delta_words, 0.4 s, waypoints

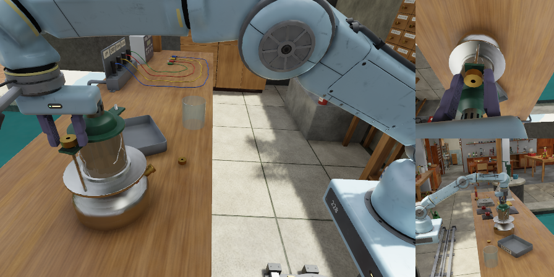R -239 225 326, 0 100 0, -99 0 -10, 33. Base. Camera 460, 3 55 84, 100 -5 0

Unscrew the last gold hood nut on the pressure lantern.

R right 4 away 13 cw 50 B500500500
